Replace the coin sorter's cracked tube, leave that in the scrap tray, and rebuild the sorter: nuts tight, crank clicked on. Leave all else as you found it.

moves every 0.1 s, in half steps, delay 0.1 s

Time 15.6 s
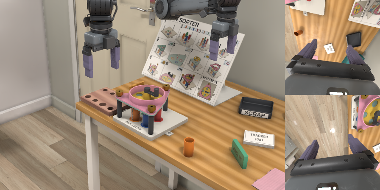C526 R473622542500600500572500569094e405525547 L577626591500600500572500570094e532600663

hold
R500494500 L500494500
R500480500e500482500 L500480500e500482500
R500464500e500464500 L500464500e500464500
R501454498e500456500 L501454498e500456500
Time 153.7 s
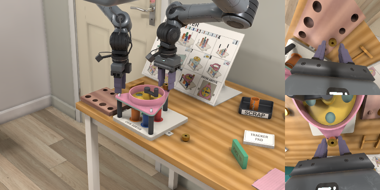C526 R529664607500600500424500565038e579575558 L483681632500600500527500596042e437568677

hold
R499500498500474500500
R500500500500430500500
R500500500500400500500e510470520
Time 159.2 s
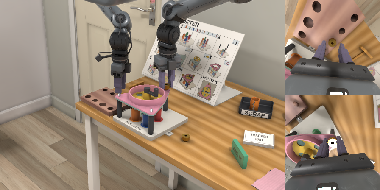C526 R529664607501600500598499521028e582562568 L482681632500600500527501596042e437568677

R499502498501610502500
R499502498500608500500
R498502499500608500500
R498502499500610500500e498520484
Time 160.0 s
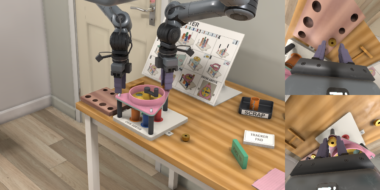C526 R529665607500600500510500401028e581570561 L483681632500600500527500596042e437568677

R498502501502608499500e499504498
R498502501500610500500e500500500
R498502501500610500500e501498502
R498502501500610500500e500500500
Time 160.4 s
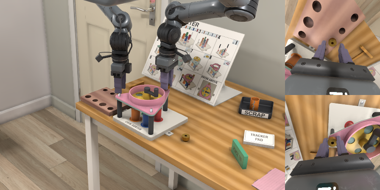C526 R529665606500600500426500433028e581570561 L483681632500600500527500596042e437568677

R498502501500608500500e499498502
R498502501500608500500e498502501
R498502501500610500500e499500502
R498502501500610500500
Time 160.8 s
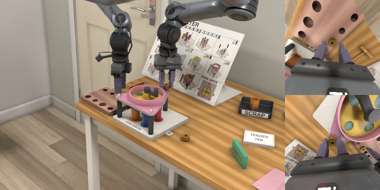C526 R529665606500600500400500500028e581570561 L483681632500600499527501596042e437568677

R499502502500608500500e492522486
R501502502500584500510
R501502502500540500500
hold
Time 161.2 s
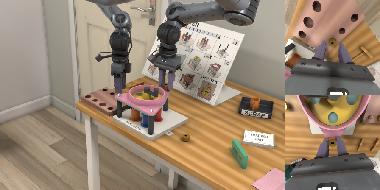C526 R529665606500600500423500563028e580574558 L482681632500600500527500596042e437568677

R500500500
hold
hold
hold
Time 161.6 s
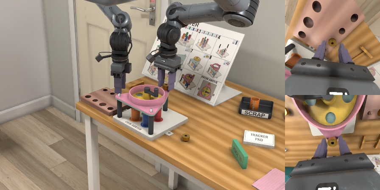C526 R529665606500600500423500564038e580574558 L483681632500600500527501596042e437568677

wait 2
R500500500500454500500
R500500500500406500500
R499500502500392500500e506466527
R498500501500392500500
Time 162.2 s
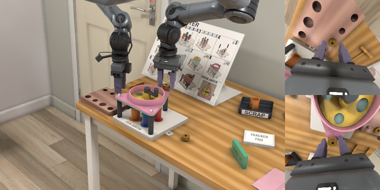C526 R529665607500600500400500503038e581570562 L483681632500600500527500596042e437568677

R500500500500392500500
R502500499500392500500
R500500500500390500500e502462529
R500500500500390500500
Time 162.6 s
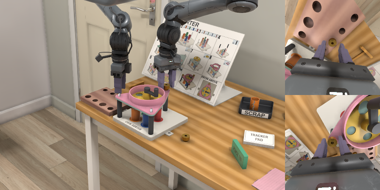C526 R529665606500600500431500427038e582562567 L483681632500600500527501596042e437568677

R500498500500392500500
R500498500500392500500e497462526
R500500500500392500500
R500500500500392500500
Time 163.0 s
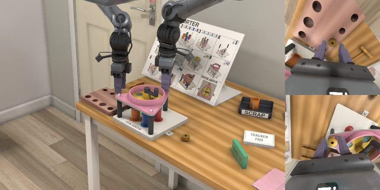C526 R529665607500600500507500400038e581554573 L483681632500600500527500596042e437568677

R500500500500390500500e486460531
R500500500500390500500
R500500500500392500500e493482512 L500500500
R500500500500392500500e501502498
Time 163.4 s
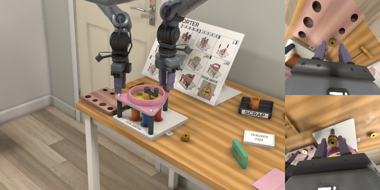C526 R529665607500600500572500431038e578548578 L483681632500600500527500596042e437568677

R500500500500392500500e503506495
R500500500500390500500e500502500
R500500500500390500500e499498502
R500500500500392500500e501502498
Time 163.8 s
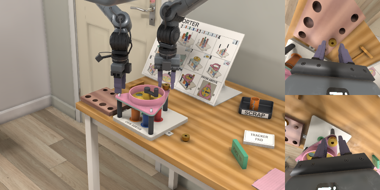C526 R529665607500600500600500508038e578548578 L482681632500600500527501596042e437568677

R500500500500392500500e500498500
R500500500500392500500e499496502
R500500500500390500500e500500500
R500500500500390500500e503502497
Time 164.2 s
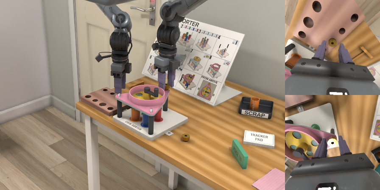C526 R529665607500600500561500579038e578548578 L482681632500600500527501596042e437568676

R500500500500392500500e500500500
R500500500500392500500e499498502
R500500500500390500500
R500500500500390500500
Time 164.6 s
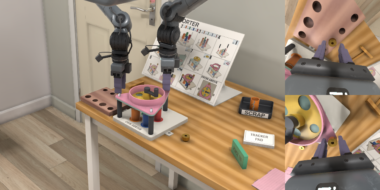C526 R529665606500600500482500598038e578546579 L483681632500600499527501596042e437568677

R501498502500392500500
R498500501500400500500
R500500500500438500500e477468523
R500500500500478500500
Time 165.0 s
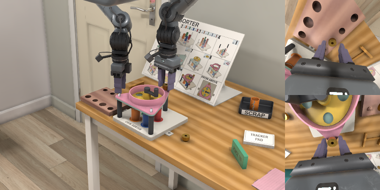C526 R529665607500600501424500565038e572538585 L482681632500600500527500596042e437568677

hold
hold
R500500500500502500462
hold
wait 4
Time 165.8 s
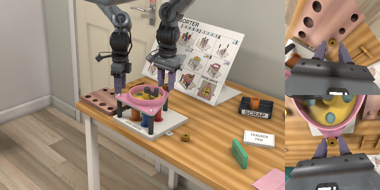C526 R529665607500600500423500564038e572538586 L483681632500600500527500596042e437568677

hold
hold
R500500500500508500500
R500500500500546500500
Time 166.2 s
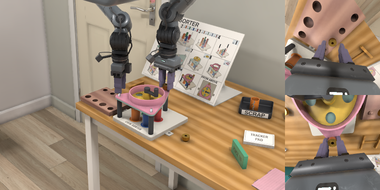C526 R529665606500600500425500566028e572538585 L483681632500600500527500596042e437568677

R500500500500588500500
R500500500500606500500
R500500500500608500500
R500500500500608500500
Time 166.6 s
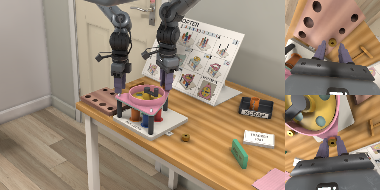C526 R529665607500600500479500598028e577546580 L482681632500600500527501596042e437568677

R500500500500608500500
R500500500500608500500
R500500500500608500500
R500500500500608500500
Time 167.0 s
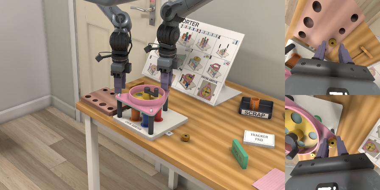C526 R529665607500600500567500575028e581554573 L482681632500600500527501596042e437568677

R500500500500610500500
R500500500500610500500
R500500500500608500500
R499500498500608500500
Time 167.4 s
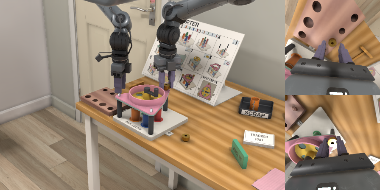C526 R529665607500600500599500511028e582563567 L482681632500600500527501596042e437568677

R499500498500608500500
R499500498500608500500
R498500499500610500500
R498500499500610500500e497514488
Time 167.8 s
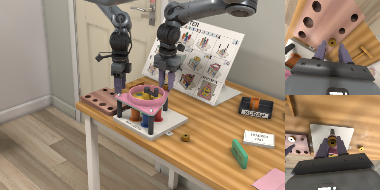C526 R529665607500600500567500426028e581571561 L483681632500600500527500596042e437568677

R498500501500608500500e499502498
R498500501500608500500e501496502
R498500501500610500500e499506496
R498500501500608500500e499502498
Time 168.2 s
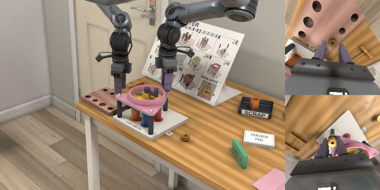C526 R529665607500600500500500400028e581571561 L483681632500600500527501596042e437568676

R498500501500608500500e500500500
R498500501500610500500e501500502
R498500501500610500500e501498504
R498500501500608500500e498502501
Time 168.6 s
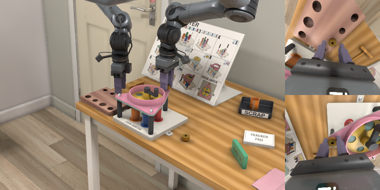C526 R529665606500600500426500433028e581571561 L483681632500600499527501596042e437569677

R498500501500608500500e499498502
R498500501500610500500
R498500501500610500500e492520488
R498500501500608500500
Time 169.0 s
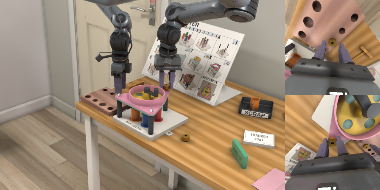C526 R529665606500600500401500510028e580573559 L483681632500600500527500596042e437568677

R500500500500600500510
R500500500500562500500
R500500500500522500500
hold
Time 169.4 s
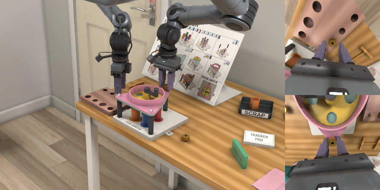C526 R529665606500600500423500563028e579577556 L483681632500600500527501596042e437568677

hold
R500500500
hold
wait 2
R500500500500452500500
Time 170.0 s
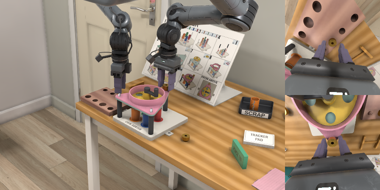C526 R529665607500600500423500564038e579577556 L483681632500600500527501596042e437568677

R500500500500406500500e511466526
R501498502500392500500e514446542
R501498502500392500500
R500500500500392500500e506460527
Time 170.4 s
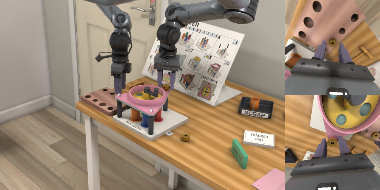C526 R529665607500600500400500502038e581568563 L483681632500600500527500596042e437568677

R499500498500392500500
R500500500500390500500
R500500500500392500500
R500498500500392500500
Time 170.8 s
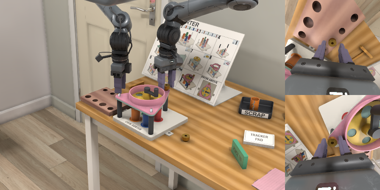C526 R529665606500600500431500427038e582561568 L483681632500600500527500596042e437568676

R500498500500392500500
R500500500500390500500
R500500500500390500500
R500500500500392500500
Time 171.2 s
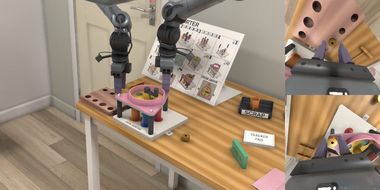C526 R529665606500600500508500400038e581554573 L483681632500600500527500596042e437568676

R500500500500392500500e486460531
R500500500500392500500e490472522
R501500502500392500500e496492507
R500500500500390500500e499498502
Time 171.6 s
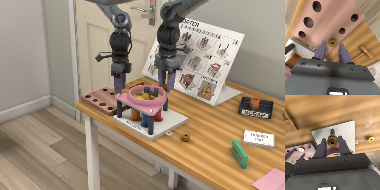C526 R529665607500600500579500439038e579548578 L483681632500600500527500596042e437568677

R500500500500390500500e499496502
R500500500500392500500e500498500
R500500500500392500500e501504498
R500500500500390500500e505504495
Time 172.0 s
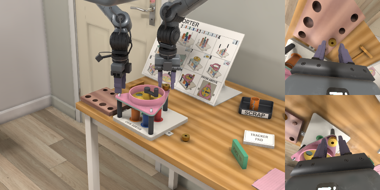C526 R529665607500600500598500518038e578548578 L483681632500600500527500596042e437568677

R499500498500390500500e503500497
R500500500500392500500e500498500
R500500500500392500500e500502500
R500500500500390500500e499496502
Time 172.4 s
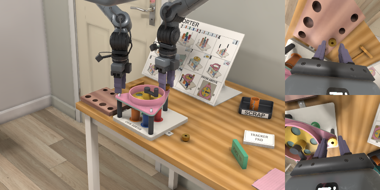C526 R529665607500600500543500590038e579548578 L482681632500600500527501596042e437568677

R500500500500390500500e497492505
R501500502500392500500
R500500500500392500500
R500498500500390500500
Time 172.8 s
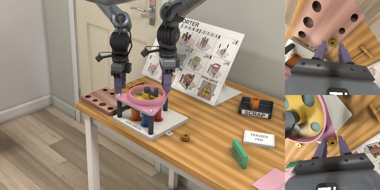C526 R529665607500600500472500596038e576544581 L483681632500600500527500596042e437568676

R500500500500398500500e471460531
R500500500500438500500
Re490488509
hold
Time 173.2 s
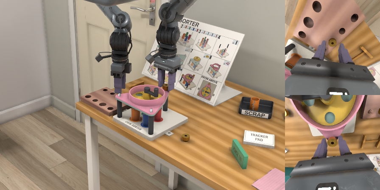C526 R529665607500600500423500564038e572538586 L482681632500600500527501596042e437568677

R500500500500500500500
hold
R500500500500500500462
hold
hold
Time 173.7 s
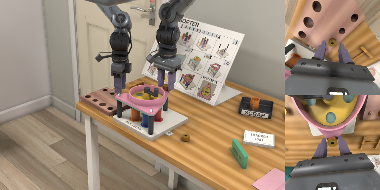C526 R529665606500600500423500563037e572538586 L483681632500600500527500596042e437568677

hold
R500500500500508500500
R500500500500546500500
R500500500500586500500
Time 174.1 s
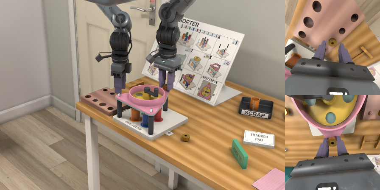C526 R529665606500600500433500574028e573539585 L482681632500600500527501596042e437568677

R500500500500604500500
R498500501500606500500e532556458
R500500500500606500500
R500500500500606500500
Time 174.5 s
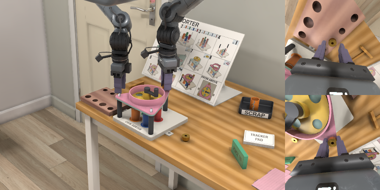C526 R529665607500600500497500600028e579550577 L483681632500600500527501596042e437568677

R500500500500606500500
R500500500500608500500
R500500500500608500500
R500500500500606500500
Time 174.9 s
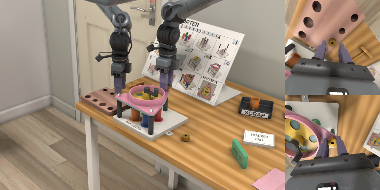C526 R529665607500600500572500570028e581558570 L482681632500600500527500596042e437568677

R500500500500606500500
R500500500500606500500e501524481
R500500500500608500500
R500500500500608500500
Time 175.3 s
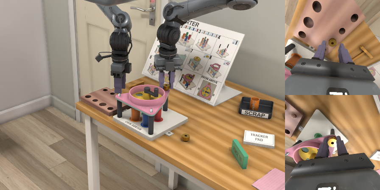C526 R529665607500600500600500496028e581565565 L482681632500600500527500596042e437568676

R499500498500606500500
R499500498500606500500
R498500499500608500500e496524485
R498500501500606500500e499504498
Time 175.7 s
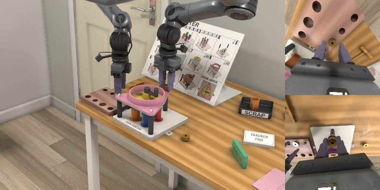C526 R529665607500600500564500423028e581572560 L482681632500600500527501596042e437568677

R498500501500606500500e501498502
R498500501500606500500e499496504
R498500501500608500500e498504499
R498500501500608500500e498502501
